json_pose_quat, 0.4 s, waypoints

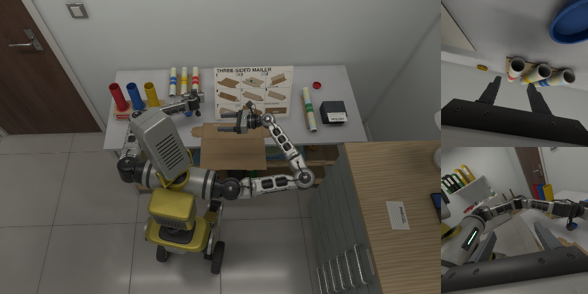R 339 -123 326, -9 97 -21, 97 4 -24, 80. L 669 103 80, 80 20 -57, -24 97 1, 55. Base. Camera -441 -284 1508, 48 10 -87, 20 -98 0
{"right": {"position": [0.339, -0.123, 0.326], "rotation": [0.514, -0.588, -0.508, -0.363], "gripper": 0.080}, "left": {"position": [0.669, 0.103, 0.080], "rotation": [0.459, -0.106, 0.880, 0.058], "gripper": 0.055}, "base": [0.000, 0.000, 0.000]}

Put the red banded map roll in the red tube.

{"right": {"rotation": [0.515, -0.587, -0.508, -0.364]}, "left": {"position": [0.695, 0.112, 0.025]}}
